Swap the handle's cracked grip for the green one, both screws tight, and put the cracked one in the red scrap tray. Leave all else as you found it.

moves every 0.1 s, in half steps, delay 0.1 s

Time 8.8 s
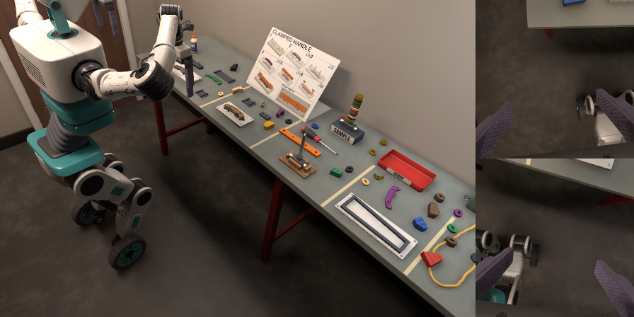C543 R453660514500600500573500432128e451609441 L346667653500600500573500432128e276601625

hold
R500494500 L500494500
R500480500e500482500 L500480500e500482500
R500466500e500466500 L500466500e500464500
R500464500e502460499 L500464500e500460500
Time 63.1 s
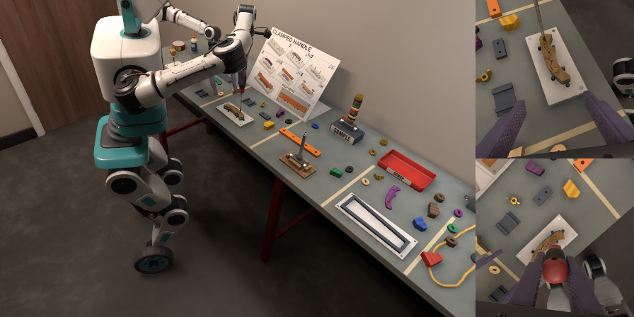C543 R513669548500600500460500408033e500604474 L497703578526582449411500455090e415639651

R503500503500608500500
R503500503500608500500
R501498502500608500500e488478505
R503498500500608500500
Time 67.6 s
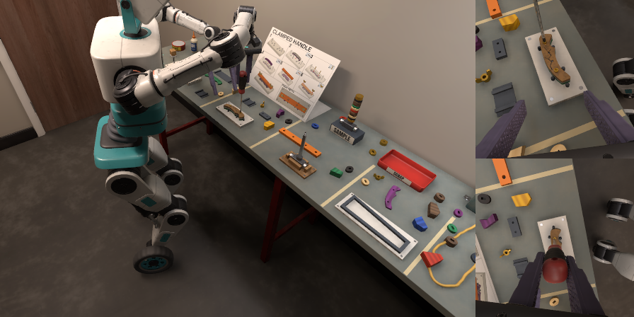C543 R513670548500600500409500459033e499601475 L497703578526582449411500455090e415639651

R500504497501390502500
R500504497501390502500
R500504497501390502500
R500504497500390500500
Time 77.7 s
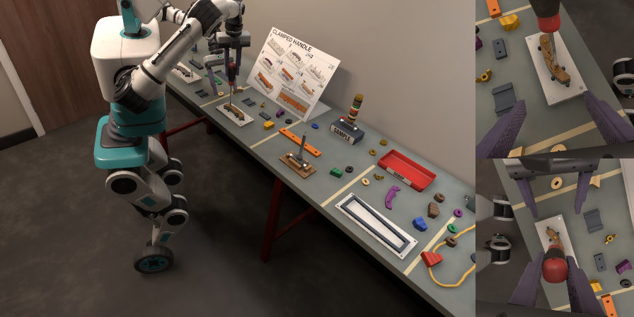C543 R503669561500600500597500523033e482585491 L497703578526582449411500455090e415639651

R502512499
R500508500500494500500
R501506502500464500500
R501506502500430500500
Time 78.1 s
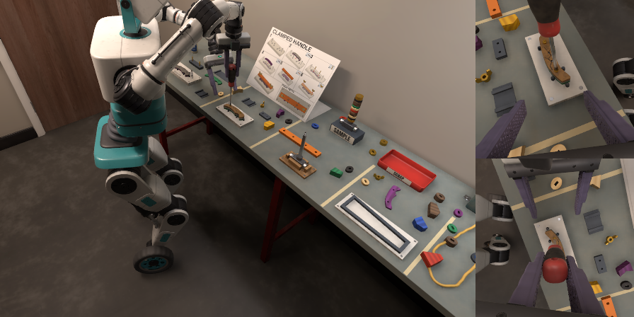C543 R503671561500600500596500528033e483586491 L496703578526582449411500455090e415639651

R501506502500408500500
R501504502500396500500
R503504503501392502500
R503504503501390502500
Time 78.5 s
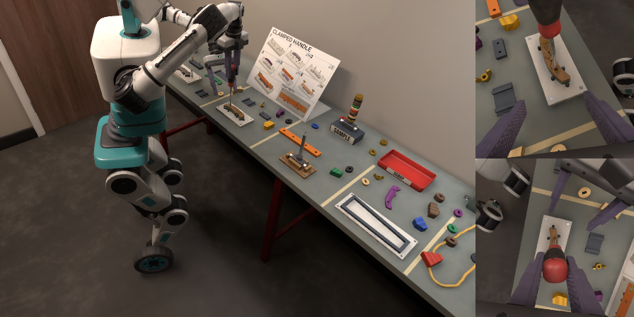C543 R503671561500600500555500584033e488591489 L496703578526582449411500455090e415639651

R500504503500390500500
R500504503500390500500
R500504503501390502500
R500504503501390502500
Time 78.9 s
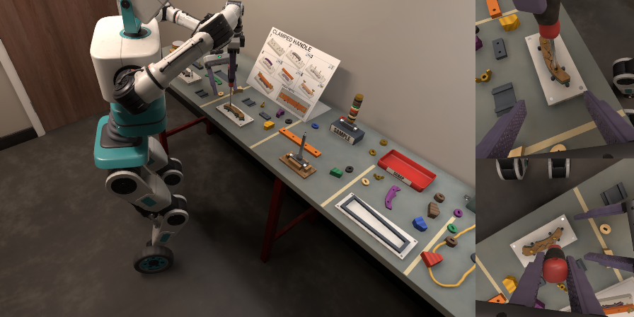C543 R503671562500600499475501597033e491596489 L496703578526582449411500455090e415639651

R498504501501390502500
R498504501501390502500e510516497
R498504501501390502500
R497504500500390500500
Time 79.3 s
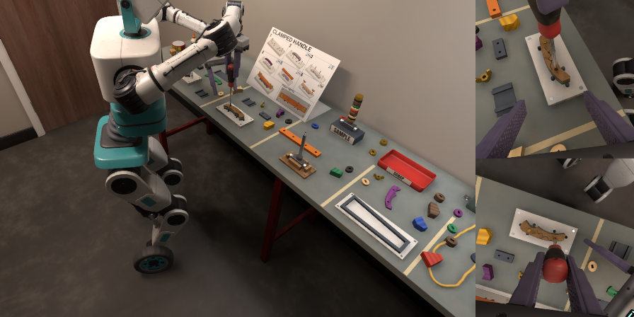C543 R503671562500600500417500556033e493599488 L496703578526582449411500455090e415639651

R497504500500390500500
R497504500501390502500
R499504498501390502500
R499504498501390502500
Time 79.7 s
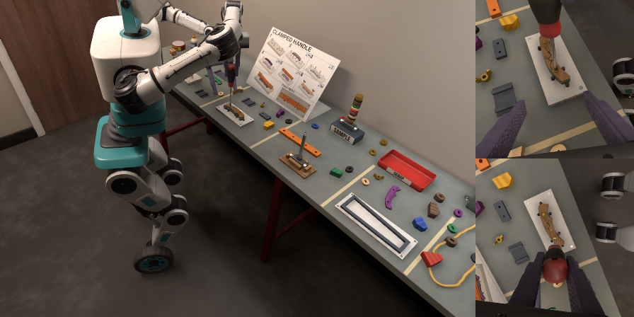C543 R502671562500600500406500466033e496604487 L496703578526582449411500455090e415639651

R499504498500390500500
R499504498500390500500
R499504498500390500500
R500504497501392502500
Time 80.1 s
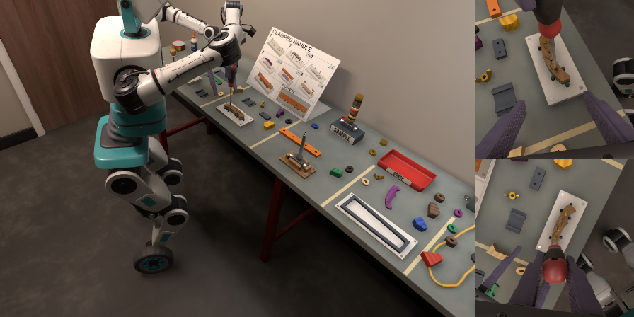C543 R502671562500600500461500408033e497608487 L496703578526582449411500455090e415639651

R500504497501402502500e505508496
R500504497500418500500
R500502500
R500500500500498500500
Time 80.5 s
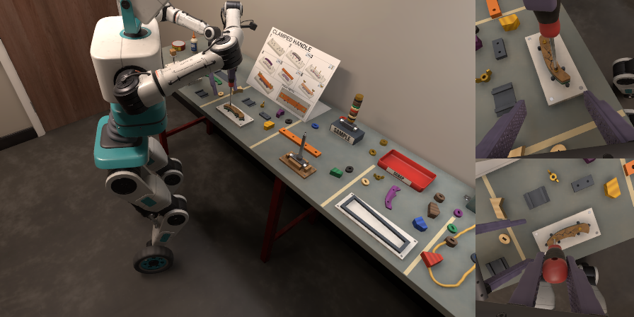C543 R502671561500600500526500403033e498609487 L496703578526582449411500455090e415639651

R500494500501510502500
R500490500501510502500
R498490501500532500500
R500496503500560500500
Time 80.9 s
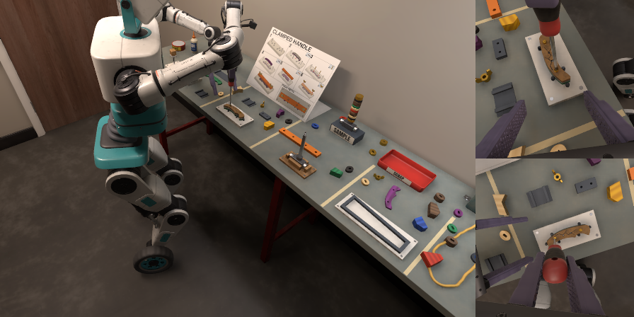C543 R502669561500600500517501402033e498608486 L497703578526582449411500455090e415639651

R500500503500584500500
R501500502500600500500
R501498502500608500500
R500498503500608500500
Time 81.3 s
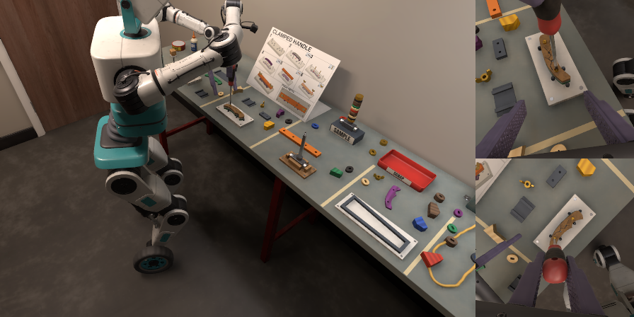C543 R502669562500600500452500412033e497605487 L497703578526582449411500455090e415639651

R501500504500608500500
R503500503500608500500
R503500500500608500500e490478501
R503500500500608500500
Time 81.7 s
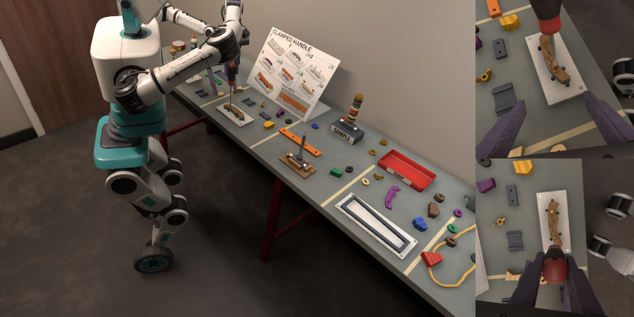C543 R502669562500600500403500476033e495602488 L497703578526582449411500455090e415639651

R503498500502608499500
R503498500500608500500
R503498500500610500500
R503500497500610500500
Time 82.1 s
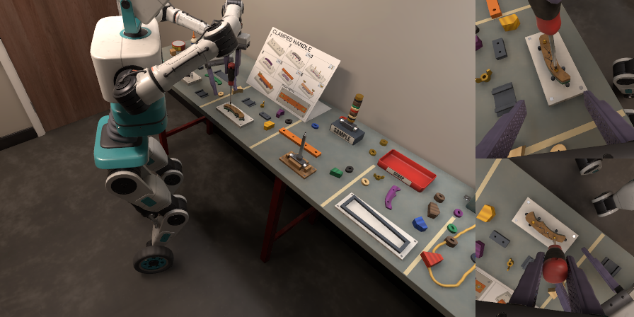C543 R502669562500600500411500546033e493599488 L497703578526582449411500455090e415639651

R500500497500608500500
R500500497500608500500e484476503
R502500499500608500500
R500498497500608500500
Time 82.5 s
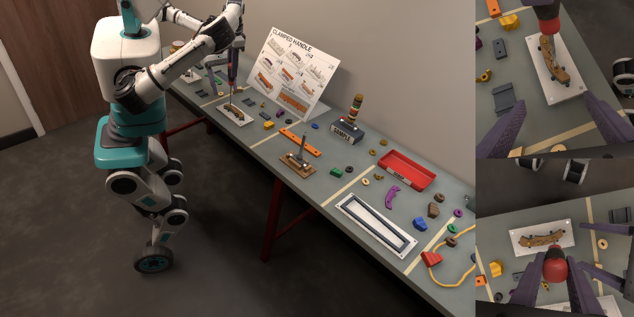C543 R503669562500600500475500597033e491595488 L497703578526582449411500455090e415640651

R500498497498608501500
R500500497498608501500
R500500497499608498500
R497500497499606498500e475472508
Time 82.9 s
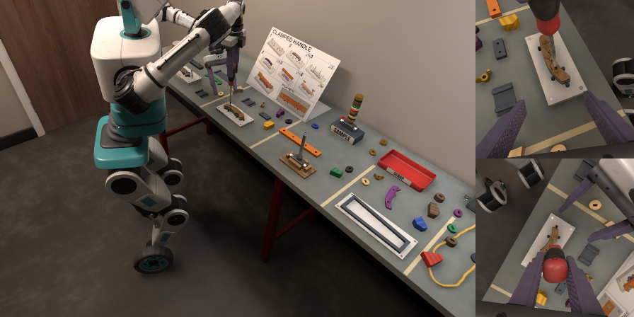C543 R503669561500600500563500578033e486589489 L497703578526582449411500455090e415640651

R497498497500594500500
R499498498500574500500
R499500498500542500500
R498500501500514500500
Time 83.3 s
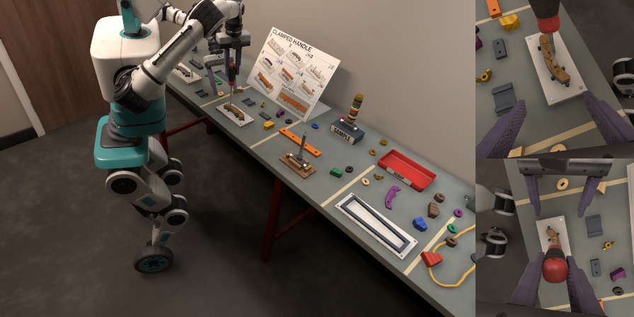C543 R503669561500600500596500529033e483585490 L496703578526582449411500455090e415639651

R500500500
R502500499500500500500
hold
R500504500
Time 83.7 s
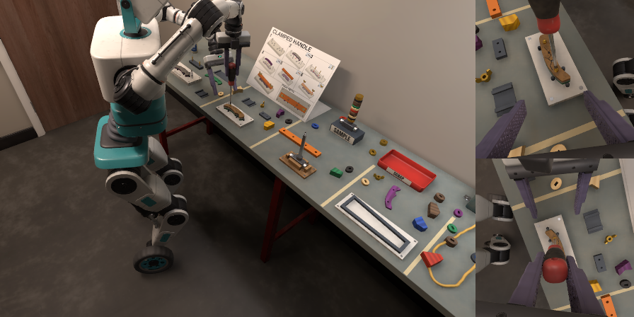C543 R503669561500600500597500523033e482585491 L497703578526582449411500455090e415639651

R500508500
R500508500
R500508500500494500500
R500506500500464500500
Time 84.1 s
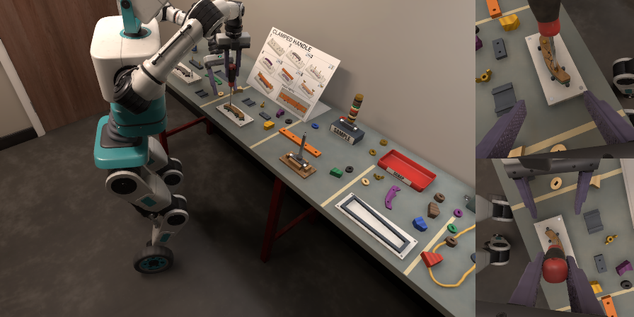C543 R503671561500600500597500523033e483585491 L497703578526582449411500455090e415639651

R501504502500432500500
R501504502500408500500
R503504503500396500500
R503504503500390500500
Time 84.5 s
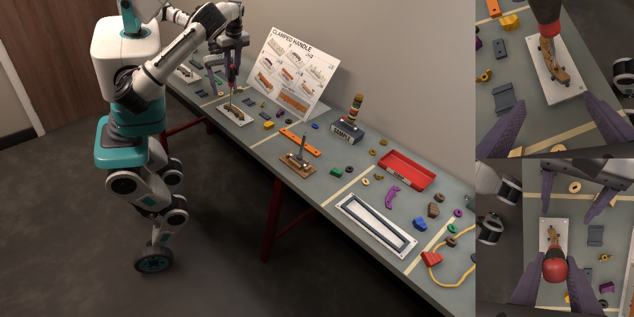C543 R503671561500600500571500571033e487589489 L496703578526582449411500455090e415639651

R501504502500390500500
R501504502501390502500
R501504502501390502500
R500504503500390500500e511520498
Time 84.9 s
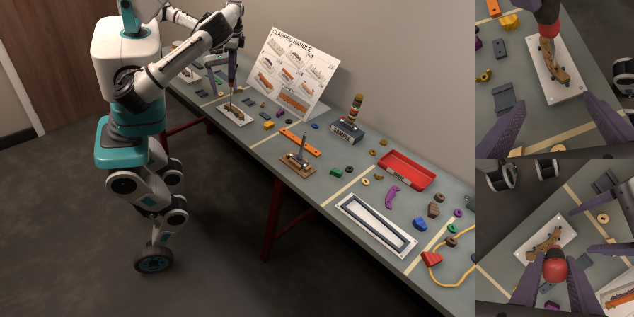C543 R503671562500600500506500600033e490594489 L496703578526582449411500455090e415639651

R498504504500390500500
R497504503500390500500
R498504501501390502500
R498504501501390502500
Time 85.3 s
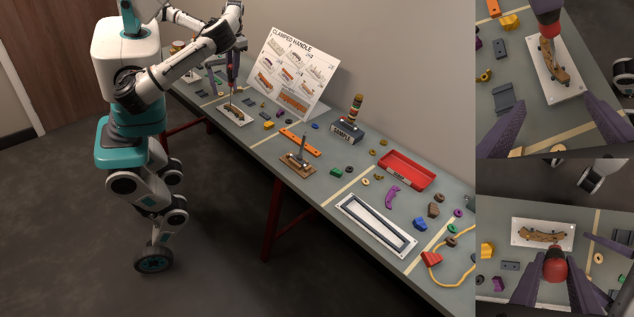C543 R503671562500600500423501564033e493599488 L496703578526582449411500455090e415639651

R497504500501390502500
R497504500501390502500
R497504500501390502500e507512496
R497504500500390500500
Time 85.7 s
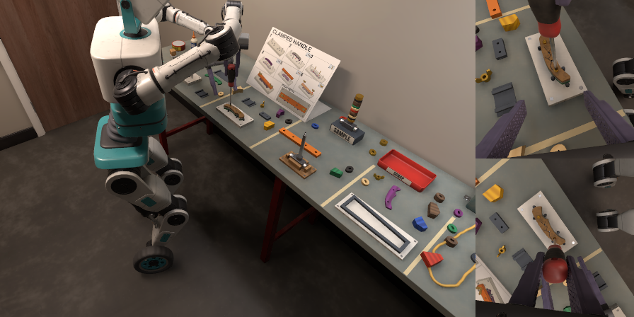C543 R502671562500600500400500497033e495603488 L496703578526582449411500455090e415639651

R497504500500390500500
R499504498501390502500
R500504497501390502500
R499504498500390500500
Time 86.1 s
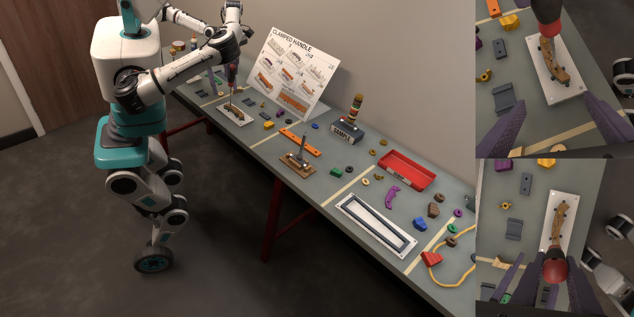C543 R502671562500600500443500418033e497606487 L496703578526582449411500455090e415639651

R499504498500392500500
R500504497500400500500
R500504497501418502500
R502502499
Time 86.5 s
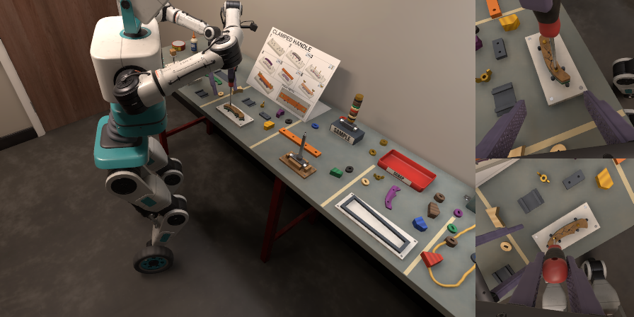C543 R501671561501600500509500400033e498609487 L496703578526582449411500455090e415639651

R500500500500498500500
R498494501500508500500
R498490501500510500500
R500490500500532500500
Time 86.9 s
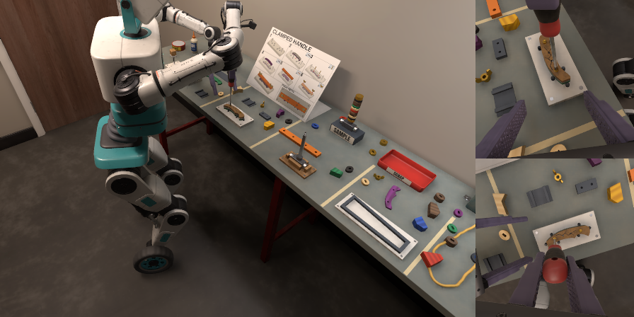C543 R502670561500600500523500403033e498609486 L497703578526582449411500455090e415639651

R501496502500560500500
R500498503500586500500
R500500503500602500500e491480502
R500500503500606500500
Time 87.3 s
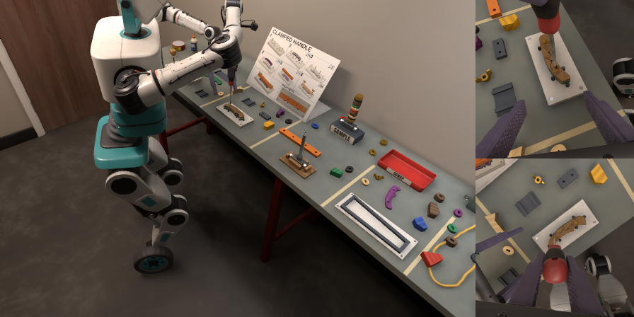C543 R501669562500600500471500404033e497606487 L497703578526582449411500455090e415640651

R501498504500608500500
R501500502500608500500
R503500500502608499500
R503500500502608499500
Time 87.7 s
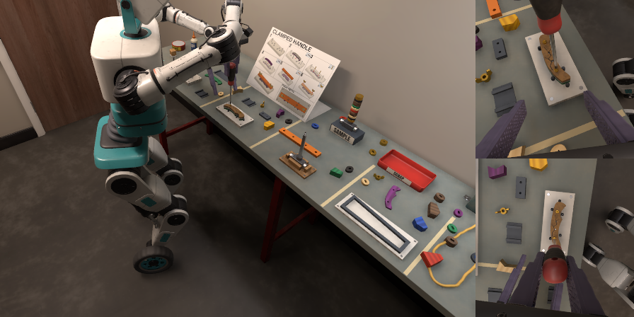C543 R502669562500600499415500447033e495604488 L497703578526582449411500455090e415640651

R504498502500608500500
R501498502501608502500e490478503
R503500500500608500500
R503500497500608500500
